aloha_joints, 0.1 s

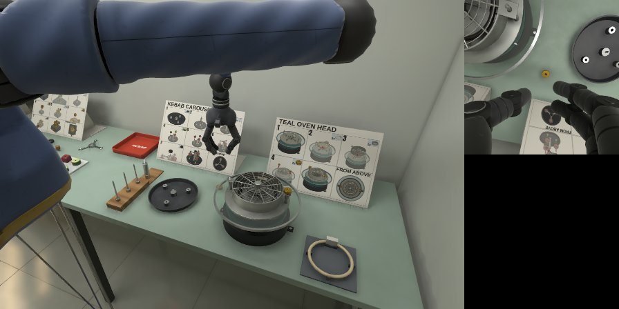R joints 95 56 -107 117 -77 -4 49, 644 -338 210, 0 1 -100, -20 98 1, 30, tips 0 -26 176, 15 26 178, -15 25 178. Torso joints 908. Base. Camera -155 -699 725, 79 31 -53, 37 -93 0
[1.653, 0.983, -1.872, 2.049, -1.339, -0.070, 0.855, 0.19, 0.000, -0.026, 0.176, 0.015, 0.026, 0.178, -0.015, 0.025, 0.178, 0.908, 0.000, 0.000, 0.000]

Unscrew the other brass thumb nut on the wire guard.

[1.689, 1.053, -1.876, 2.069, -1.367, -0.045, 1.207, 0.19, 0.000, -0.027, 0.176, 0.015, 0.025, 0.178, -0.015, 0.025, 0.178, 0.905, 0.000, 0.000, 0.000]
